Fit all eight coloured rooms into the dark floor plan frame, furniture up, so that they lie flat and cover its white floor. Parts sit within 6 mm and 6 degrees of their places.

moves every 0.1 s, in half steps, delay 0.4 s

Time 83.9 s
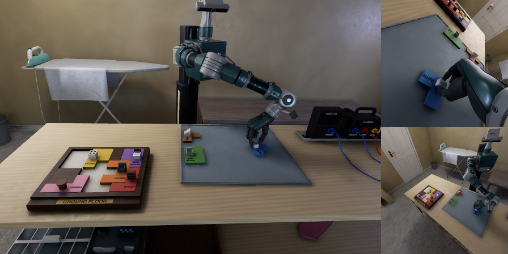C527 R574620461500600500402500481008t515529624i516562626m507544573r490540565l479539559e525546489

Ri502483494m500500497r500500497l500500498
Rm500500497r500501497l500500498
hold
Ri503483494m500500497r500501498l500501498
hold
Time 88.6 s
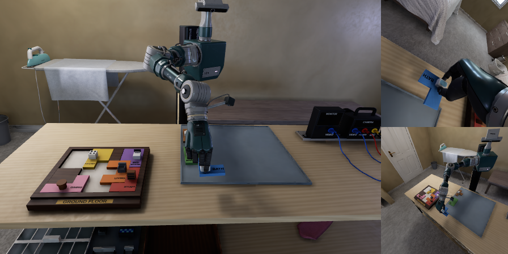C527 R514600391509599507505506400008t516530624i516562625m507545562r490542556l478542551e467541485

B486479500
B482472500
B478466499
B474461499
B471456499
B469453500
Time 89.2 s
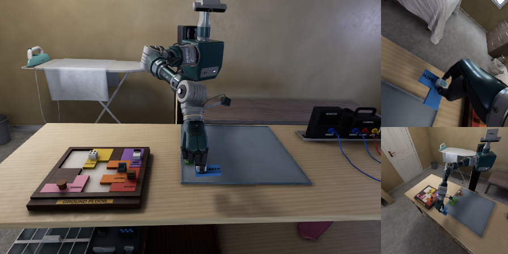C527 R509600391509599507505506400008t516530624i516562625m507545562r490542556l478542551e461541485

B467450500
B465448500
Rt501517495 B465447499
B465448499
B466449499
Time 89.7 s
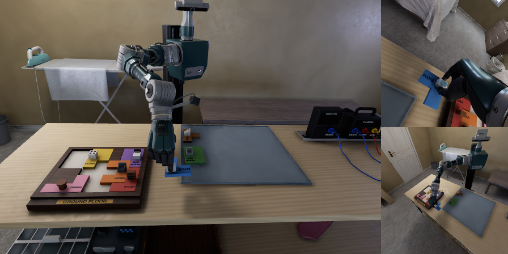C527 R485600389509599506504506400008t516530624i516562625m507545562r490542556l478542551e438541483

B468451500
B470455500
B473459500
B476464500
B480469499
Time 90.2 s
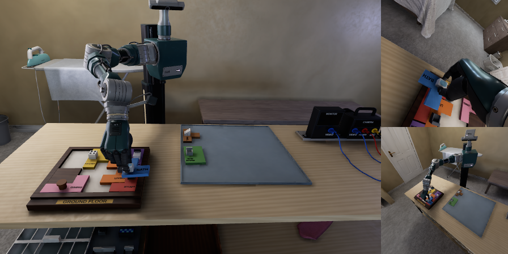C527 R453600387509599507504506400008t515530624i516562625m507545562r490542556l478542551e406541481

B484476499
B489483500
B493490500
hold
hold
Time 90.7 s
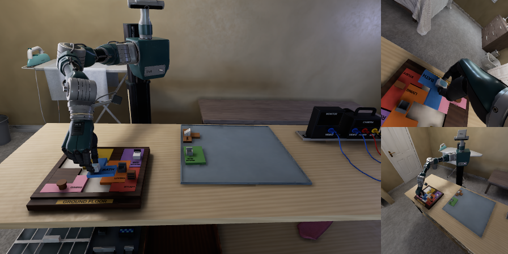C527 R429600385509599506504506400008t515530624i516562625m507545562r490542556l478542551e383541479

hold
hold
hold
R503512503
R507524503501498498500
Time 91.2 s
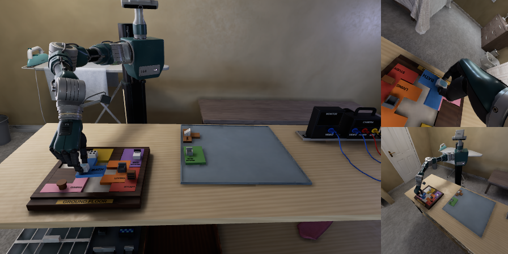C527 R423600385509599506504506400008t515530624i516562625m507545562r490542556l478542551e377541479

R507532503
R503530503
R500530504
R500528504
R502524507
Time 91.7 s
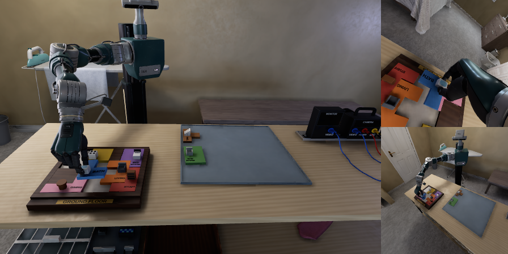C527 R424603385509599507504506400008t515530624i516562625m507545562r490542556l478542551e377542479

R503520510
R501516509
R500514504
R498508499
R499504497
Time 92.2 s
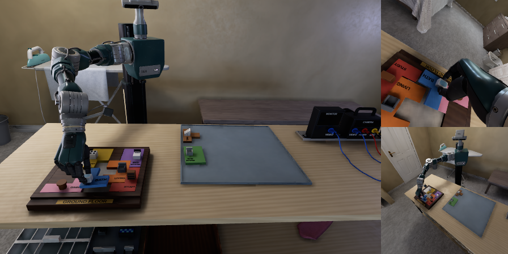C527 R424610385510599507505507400008t515530624i516562625m507545562r490542556l478542551e378546478

R499504502496500505500
R504508506492500510500
R505508508491500514500
R504504506492500510500
R502502505493500506500
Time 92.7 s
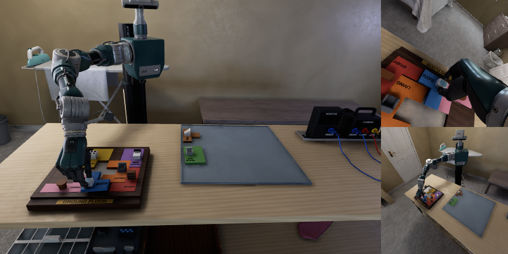C527 R424614384510599507505507400008t515530624i516562625m507545562r490542556l478542551e379547478

R502502505497500503500
hold
hold
hold
R500498504t501513497i502487496
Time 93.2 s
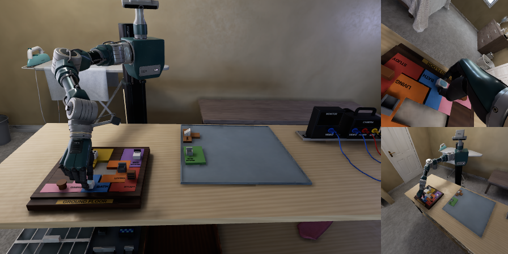C527 R425616385502600501505501400008t515530624i516562625m507545562r490542556l478542551e379546478

Rt500504499i500495499
R500496504t500499500i500501500e507496498
Rt500499500i500501500
R500496504t500498500i500502500
R500492504t500498500i500502500
R500482504t500495500i500506500m500500502r500499501l500499501
R502468505i500506500r500497503l500500503
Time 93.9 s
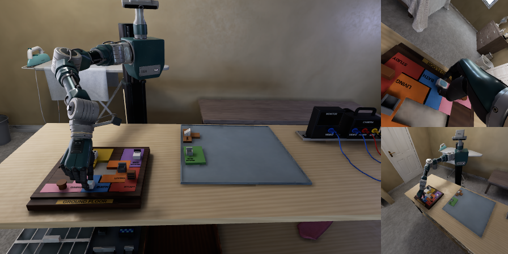C527 R425616385501600501505500400010t515529624i515563626m507545562r490542556l478542551e379546478

R508452512499500502500m500498507r500498506l501498505
R518446526t500499500i500501500m500498508l501499503
R538454553499500504500t500496500i500503500m499499508r500500503l501498503
R555472576r500500502l501499503e484472509
R569486590500500504500r500500502e496474505
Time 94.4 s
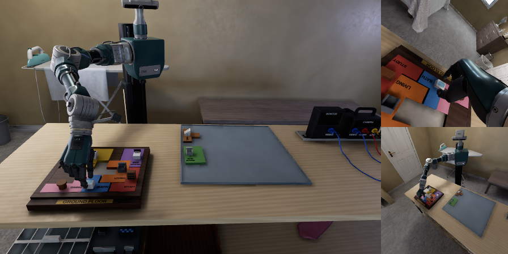C527 R425612385501600500505500400018t515524624i515570626m507545564r490540558l478541553e379544478

R570494593500500504500m500500501r500500502l500500502e506480500
R571498595502500507500r500500502e513484499
R569500594r500500502l500500501e520484497
R570498593500498504500
R570498593500500504500
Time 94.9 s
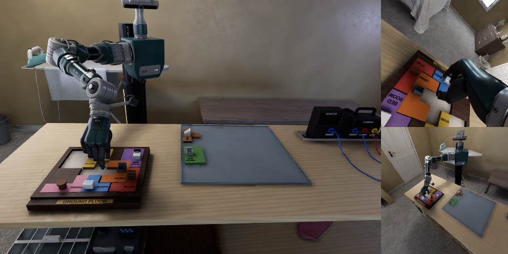C527 R436604400498600500504500400023t515520624i515573626m506543573r490540564l479539558e375537480

R570498593500500506500
R570498593500500506500e550484493
R570500593e553482494
R570500593502500505500e562484495
R570500593502500505500e568488496
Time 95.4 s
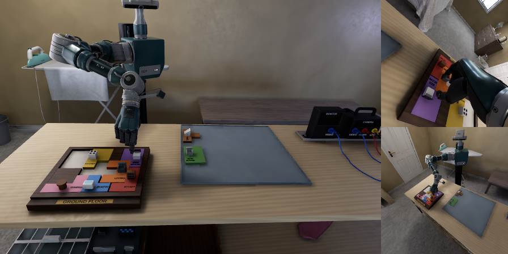C527 R454604423494600499504500400023t515520624i515573626m506543574r490540566l479539559e380533479

R570500593500500506500e574490498
R568498592500500504500e577490501
R568500592500500504500e581492505
R568498592500500504500e586496509
R570502593500500506500e587496513
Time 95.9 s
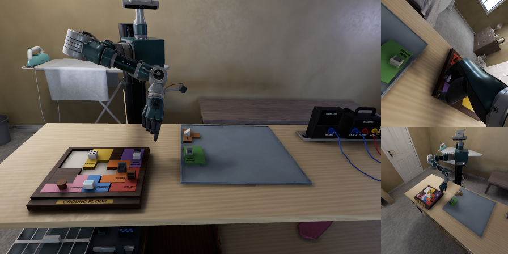C527 R471604445490599499504500400023t515520624i515573626m506543574r490540566l479539559e394529478

R570504593e591498519
R567510589500500504500
R558520578500500504500
R547530563500500504500
R529534541
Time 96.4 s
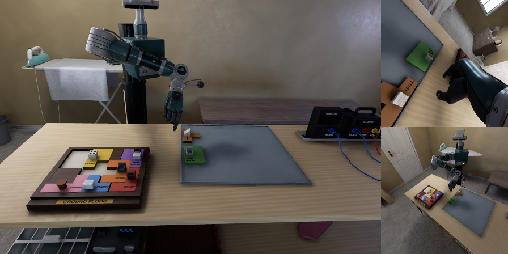C527 R488604467485599499504499400023t515520624i515573626m506543574r490540566l479539559e415527480

R515530523
R505520508
hold
R501500503500500500500
hold
